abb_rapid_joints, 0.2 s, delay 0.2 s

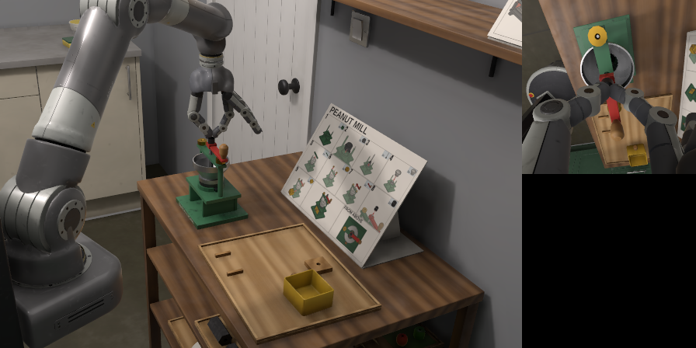R joints -21 34 -1 77 -23 81 32, 657 218 243, 1 0 -100, 82 -58 1, 0, tips 0 -10 176, 30 116 163, 0 9 178, -30 117 163. Torso joints 759. Camera -350 -863 855, 67 60 -45, 68 -73 4
MoveAbsJ [-20.5,34.2,-0.7,76.6,-22.7,80.9,31.9], vmax, fine, tool0;
g_MoveTo 0.0;
Set_thumb [0.0,-10.1,176.2];
Set_index [30.3,116.4,163.3];
Set_middle [0.0,9.0,178.3];
Set_ring [-30.3,116.5,163.5];
Set_torso [759.0];

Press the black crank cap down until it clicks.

MoveAbsJ [-20.5,34.0,-0.8,75.8,-23.2,82.2,31.4], vmax, fine, tool0;
g_MoveTo 11.4;
Set_thumb [0.0,-18.6,175.9];
Set_index [30.3,124.2,157.7];
Set_middle [0.0,16.0,178.2];
Set_ring [-30.3,124.3,157.8];
